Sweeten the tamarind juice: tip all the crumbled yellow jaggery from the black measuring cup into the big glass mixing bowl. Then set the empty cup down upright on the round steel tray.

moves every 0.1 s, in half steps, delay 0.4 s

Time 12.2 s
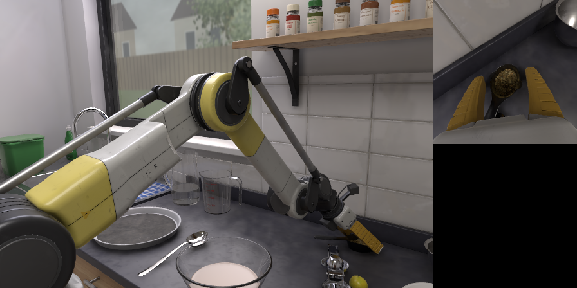C511 R604621473565572524535500406091e499513399

hold
hold
hold
hold
R500494500
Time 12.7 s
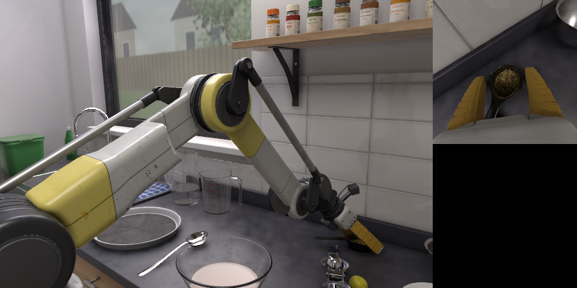C511 R604621473565572524535500406082e499513399

R500484500
R498468499
R498448499
R500438500
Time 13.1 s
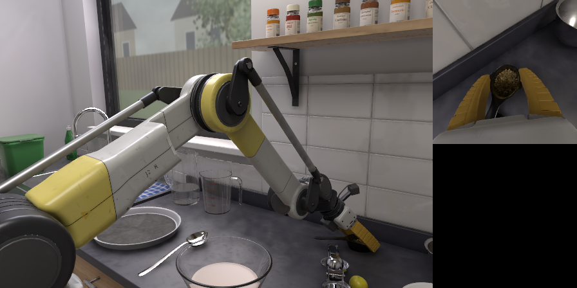C511 R604621473565572524535500406065e499513399

R500438500
R501452498
R500468500
R502482501
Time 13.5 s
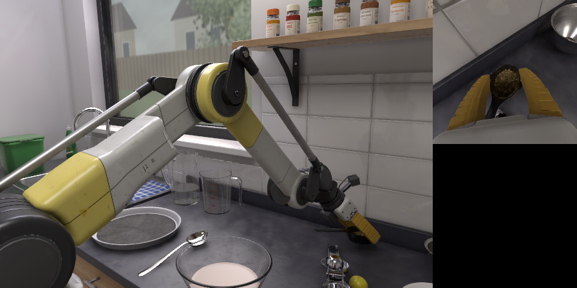C511 R604613473565572524535500406065e497508397

hold
hold
hold
hold
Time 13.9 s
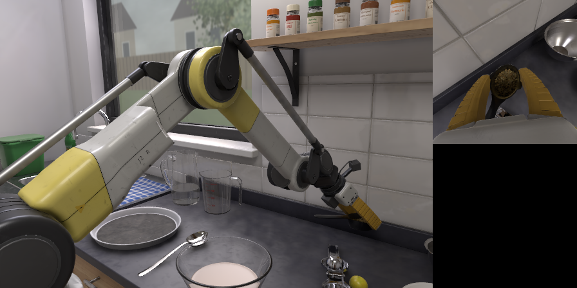C511 R604604472565572524535500406065e495502395

hold
R487490495500500500490
R470480489500502500500
R444468479500506500500
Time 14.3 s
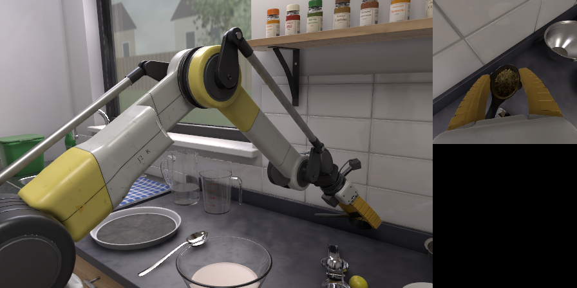C511 R604603473565572524535500406065e494502395

R423464471500510500500
R407468468500512500500
R398472464500512500500
R394482463499512502500
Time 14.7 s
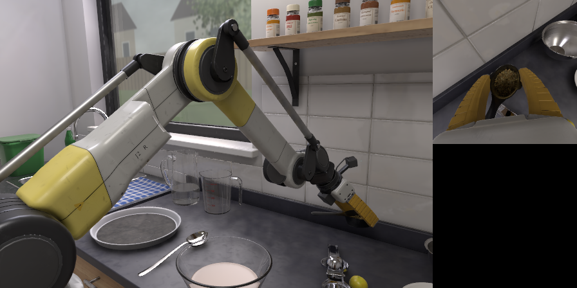C511 R600601471566571524534500406065e493499394

R393488460499512502500
R391492461499512502500
R392494462497514501500
R393494460497514501500
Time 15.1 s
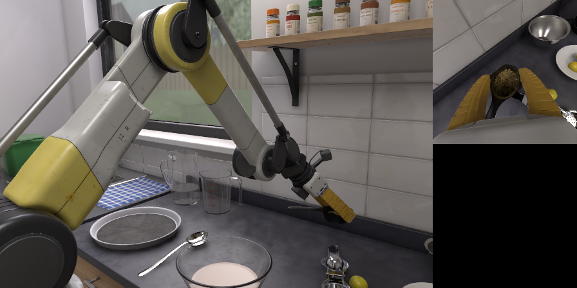C511 R581594464568571519526500404065e482486390

R393494460499514502500
R391494459499512502500
R391496461499512504500
R391496461499514508500
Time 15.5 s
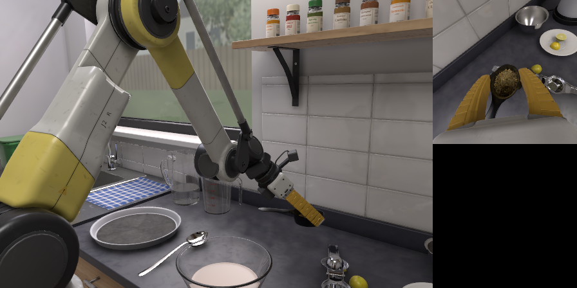C511 R558593456569571513518500402065e470477387

R391496461498514512500
R392498462499512521500
R394498463498512529500
R404498466499512536500
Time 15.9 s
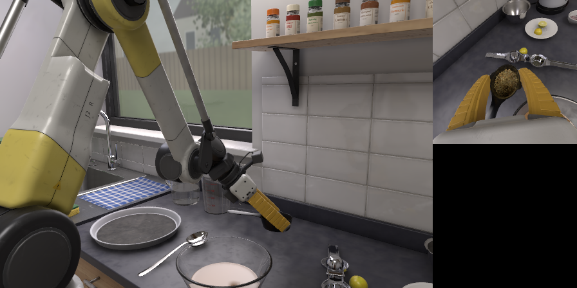C511 R535591447569572507509500400065e459471383

R417498471501512539500
R432498477502510541500
R449498483502510539500
R460496487502512539500
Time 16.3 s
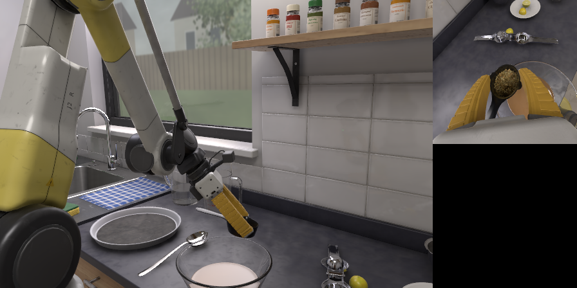C511 R513591439558581500500500400065e450465375

R473496492502514539500
R485494499504516540500
R496494500505516538500
R501494503508516537500
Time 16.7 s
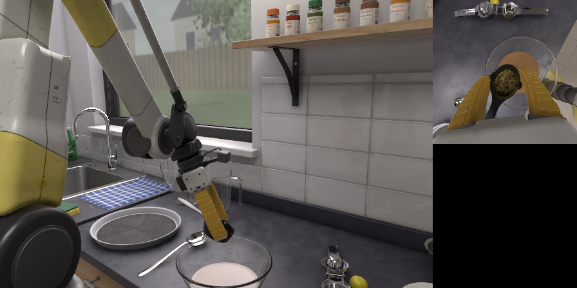C511 R500590434534594498492501400065e446461365

R505492504508516535500
R507492503509516533500
R508494501509516533500
R506494500510516536500
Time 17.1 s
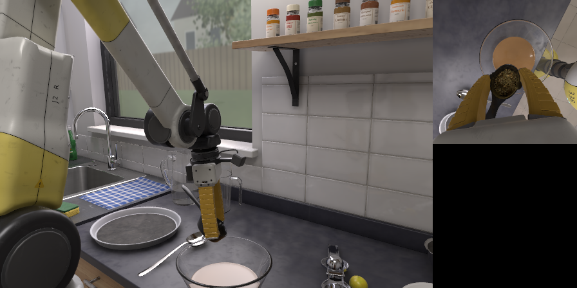C511 R497589434506600499481500402065e448461362

R508494501512516536500
R508494501513516533500
R509496499513516533500
R509496499513516533500
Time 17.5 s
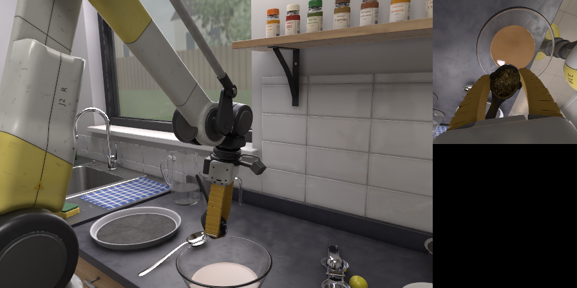C511 R498587434482598506470500405065e454462364

R509496499515516533500
R510496497518516532500
R510496497518516532500
R510498497518516532500
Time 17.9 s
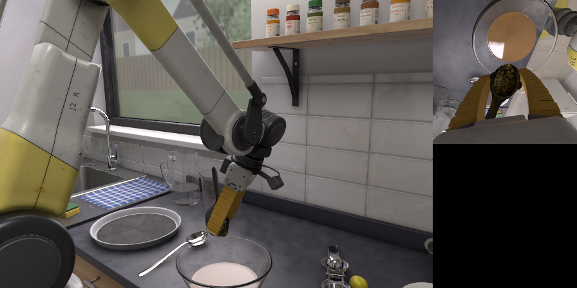C511 R500586434460590519459500409065e462465365

R510500497519516530500
R508498495520516531500
R508498495521516529500
R508500495521516529500
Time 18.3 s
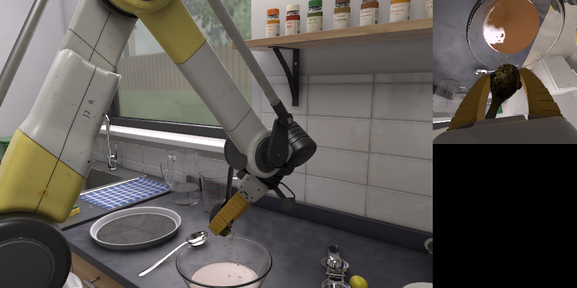C511 R502585434444575535448500415065e472468366

R508502495522516527500
R507502492524516528500
R507500492524516526500
R507502494523514524500
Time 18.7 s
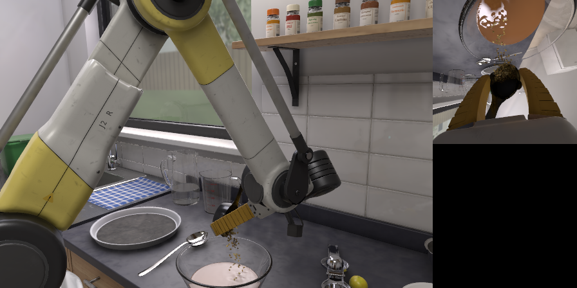C511 R504585433435555552438500422065e483474367

R507502494520512520500
R504502495516508514500
R503500497511506511500
hold
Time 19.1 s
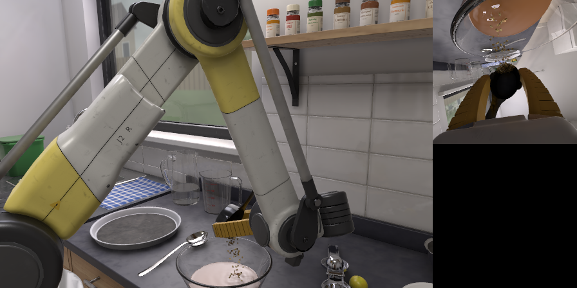C511 R506585431434532568429500430065e495483366

hold
hold
hold
hold
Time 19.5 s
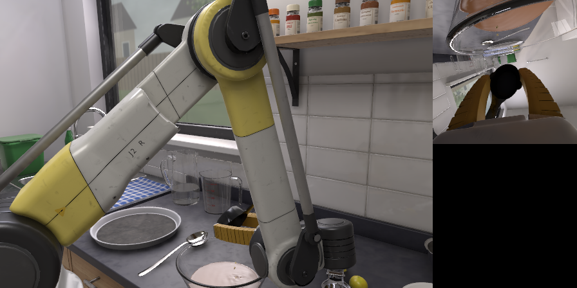C511 R506586430435518574425500434065e503490366

R499500502495496496500
R497498503489492489500
R493498506478486479500
R490496509471482470500
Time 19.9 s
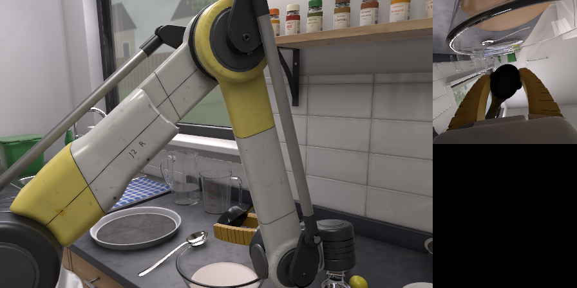C511 R506586430435518574425500434065e503491366

R488494508466480464500
R488494508466478460500
R486496508469478458500
R486498508469476457500
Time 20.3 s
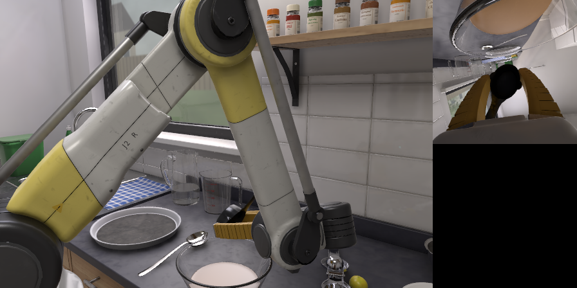C511 R506585431433532566430500429065e498486366

R487500506472478455500
R487502506473478453500
R482502508475476452500
R477502515478472451500
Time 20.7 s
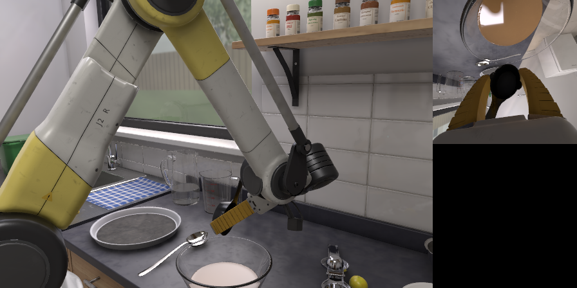C511 R503584433437565543443500418065e481473366

R469504527483470455500
R461506541486468456500
R451508557490464458500
R443508568494460459500
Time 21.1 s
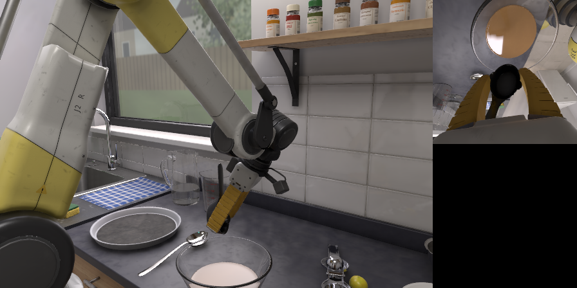C511 R499585435461591516461500408065e462464365

R439508573498458461500
R438510575499458461500
R437510577503458463500
R439510578505456463500
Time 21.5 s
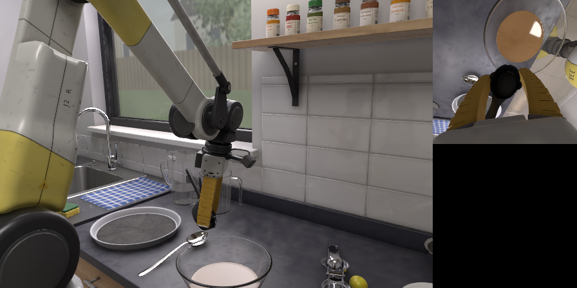C511 R491586444486599502483500401065e454463367

R440512576509456465500
R438514579511454466500
R439516584513452471500
R440518586514450475500
